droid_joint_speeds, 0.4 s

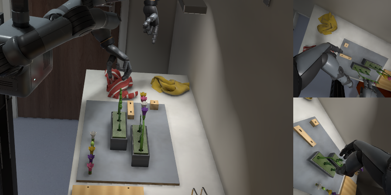R joints 126 13 -93 85 -90 84 -106, 406 162 268, 1 -41 -91, 97 23 -9, 41, tips 17 18 124, 26 76 125, 6 75 125, -13 41 66. L joints 35 97 -24 71 -61 102 -112, 487 425 387, -11 -85 -52, -26 -48 84, 70, tips 17 12 122, 29 -105 124, 6 -44 75, -13 -41 66. Torso joints 726. Base. Camera 752 -1475 1092, -11 87 -48, 98 18 9

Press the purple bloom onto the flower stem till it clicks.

[-0.04, 0.50, -0.10, 0.95, -0.16, -0.21, 0.68, 0.57, 0.000, 0.000, 0.000, 0.000, 0.000, 0.000, 0.000, 0.000, 0.000, 0.000, 0.000, 0.000, 0.00, 0.00, 0.00, -0.01, 0.00, 0.00, -0.01, 0.26, 0.000, 0.000, 0.000, 0.000, 0.000, 0.000, 0.000, 0.000, 0.000, 0.000, 0.000, 0.000, 0.000, 0.000, 0.000, 0.000]
